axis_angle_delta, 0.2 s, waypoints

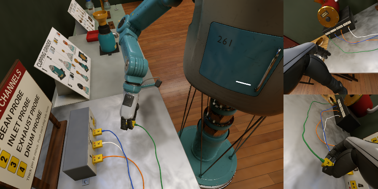R 403 -208 82, 2 -7 -100, 93 37 0, 19, tips 15 28 124, 22 61 126, 5 63 125. L 428 221 245, 0 0 -100, -100 0 0, 96, tips 15 12 123, 21 -106 124, 4 -106 125. Base. Camera 595 96 600, -46 -53 -72, -69 72 -9

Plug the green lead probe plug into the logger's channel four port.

right position: 1.4 -4.2 -0.4; rotation: 0.03 0.02 1.00 14.2; gripper: 0.4; thumb: 0.4 3.0 -1.1; index: -0.2 -2.0 -0.8; middle: 0.0 -1.0 -0.4
left position: 0.0 0.0 0.0; rotation: 0.83 0.52 0.21 0.1
